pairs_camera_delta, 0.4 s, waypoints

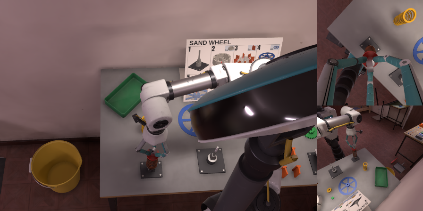R -20 170 1309, -6 50 86, 92 -31 24, 16, tips 0 -14 199, 13 8 199, -12 7 199. Base. Camera 1415, 6 -50 -87

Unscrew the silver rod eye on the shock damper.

position x=+0 y=+0 z=+0 rotation rx=+3.1 ry=-28.6 rz=-49.6 grip=-15 thumb thumb_x=+0 thumb_y=+10 thumb_z=-3 index index_x=-14 index_y=-9 index_z=-5 middle middle_x=+15 middle_y=-7 middle_z=-5 | base forward=+0 left=+0 turn_left=+0.0
